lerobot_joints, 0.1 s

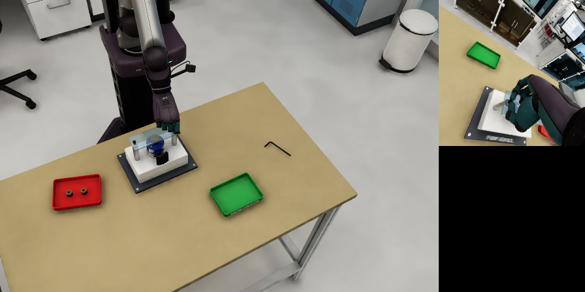R joints 0 12 -6 119 4 12 -1, 507 -32 152, -1 1 -100, 99 -13 -1, 0, tips 17 36 105, 20 55 108, 7 45 63, -10 42 56, -22 42 51. Torso joints 671. Base. Camera 1347 -325 1255, -52 29 -80, 43 90 5
{"j1.pos": 0.1, "j2.pos": 11.6, "j3.pos": -6.4, "j4.pos": 119.4, "j5.pos": 3.6, "j6.pos": 12.5, "j7.pos": -1.3, "grip.pos": 0, "thumb_x.pos": 16.9, "thumb_y.pos": 35.9, "thumb_z.pos": 105.3, "index_x.pos": 19.7, "index_y.pos": 55.1, "index_z.pos": 108.2, "middle_x.pos": 6.6, "middle_y.pos": 44.7, "middle_z.pos": 62.8, "ring_x.pos": -10.1, "ring_y.pos": 42.5, "ring_z.pos": 56.1, "little_x.pos": -21.8, "little_y.pos": 41.5, "little_z.pos": 51.2, "t1.pos": 671.3, "forward.pos": 0.0, "left.pos": 0.0, "turn_left.pos": 0.0}

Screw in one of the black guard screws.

{"j1.pos": -26.2, "j2.pos": 13.1, "j3.pos": -29.5, "j4.pos": 119.5, "j5.pos": -23.6, "j6.pos": 15.7, "j7.pos": 43.0, "grip.pos": 0, "thumb_x.pos": 18.8, "thumb_y.pos": 43.2, "thumb_z.pos": 102.1, "index_x.pos": 20.4, "index_y.pos": 46.4, "index_z.pos": 102.5, "middle_x.pos": 6.6, "middle_y.pos": 44.7, "middle_z.pos": 62.7, "ring_x.pos": -10.6, "ring_y.pos": 42.0, "ring_z.pos": 56.5, "little_x.pos": -21.1, "little_y.pos": 40.7, "little_z.pos": 51.9, "t1.pos": 671.1, "forward.pos": -0.1, "left.pos": 0.1, "turn_left.pos": 0.0}
